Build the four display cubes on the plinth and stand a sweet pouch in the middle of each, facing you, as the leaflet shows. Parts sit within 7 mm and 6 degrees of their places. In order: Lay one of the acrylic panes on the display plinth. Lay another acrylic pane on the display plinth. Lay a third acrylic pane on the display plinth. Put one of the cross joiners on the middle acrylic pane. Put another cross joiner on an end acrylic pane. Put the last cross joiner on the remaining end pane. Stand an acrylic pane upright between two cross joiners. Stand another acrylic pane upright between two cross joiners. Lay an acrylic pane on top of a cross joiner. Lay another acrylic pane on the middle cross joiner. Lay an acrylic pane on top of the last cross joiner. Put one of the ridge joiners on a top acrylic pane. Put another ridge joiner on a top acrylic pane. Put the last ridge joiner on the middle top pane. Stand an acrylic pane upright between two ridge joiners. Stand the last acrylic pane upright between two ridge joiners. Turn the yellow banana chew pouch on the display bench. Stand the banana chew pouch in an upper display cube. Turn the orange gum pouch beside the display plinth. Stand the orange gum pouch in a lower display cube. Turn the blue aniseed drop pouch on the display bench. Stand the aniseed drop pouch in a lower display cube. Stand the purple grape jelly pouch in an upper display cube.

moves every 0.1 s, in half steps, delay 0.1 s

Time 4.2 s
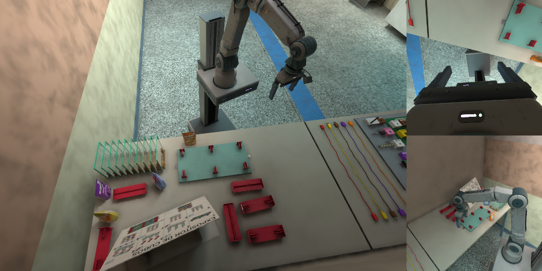C558 R590662409500600500411500454110e542586481

hold
R500494500
R500480500e500482500
R500466500e500464500
R500460500e500454500
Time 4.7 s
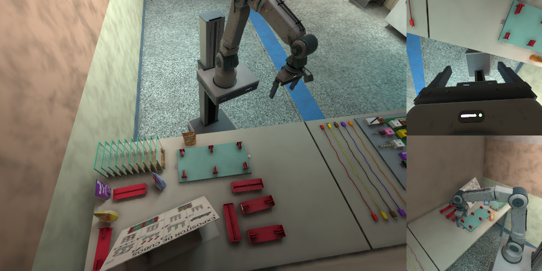C558 R590658409500600500411500454110e542583481

R500468500e500464500
R500482500e500480500
hold
hold
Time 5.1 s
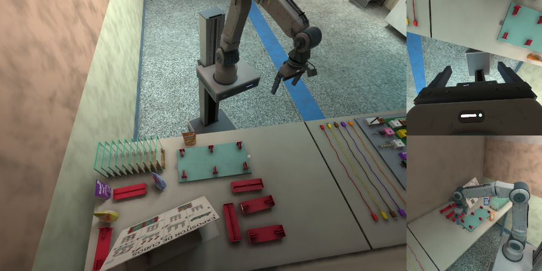C558 R590654409500600500411500454110e542578481

R485492490
R466488478500500500460
R437492460500500500460
R415500445500500500460
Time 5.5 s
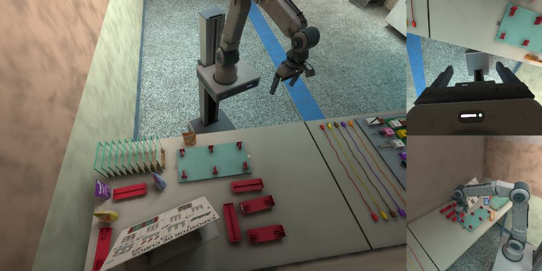C558 R586653406500600500411500454087e541578481

R400508436500500500460
R394514434500500500460
R391520436500500500487
R390522439
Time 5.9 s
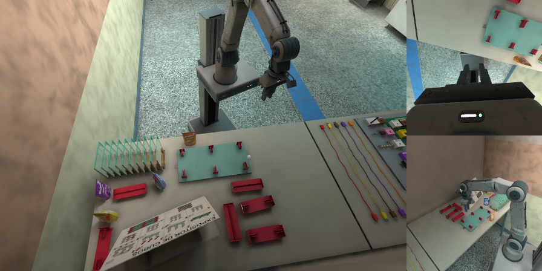C558 R562655392501600501411501454020e539579474

R389522440
R390524442
R389526444
R388528447
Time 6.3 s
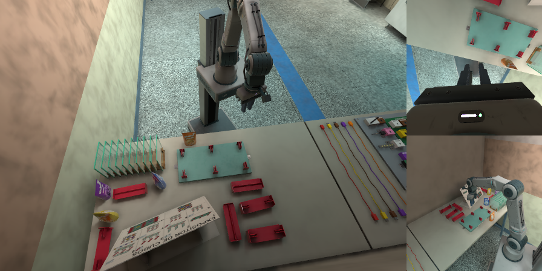C558 R542660381501600501411501454020e536581467

R386528451
R385530454
R383532457
R383534462498502501500
